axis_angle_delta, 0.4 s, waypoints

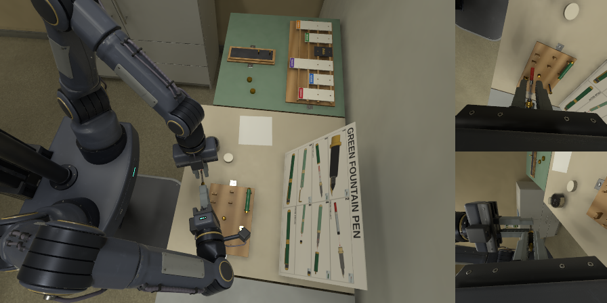R 456 -10 202, -30 92 -26, 16 -22 -96, 9. L 437 46 193, 8 -25 -96, 95 31 0, 15. Base. Camera 575 -185 895, -9 40 -91, 99 14 -4

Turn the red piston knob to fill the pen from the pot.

right position: 0.0 -0.1 0.0; rotation: -0.24 0.91 -0.34 0.1; gripper: 2.2
left position: 0.0 -0.1 0.0; rotation: 0.99 0.00 0.14 0.3; gripper: 0.0
base: 0.0 0.0 0.0
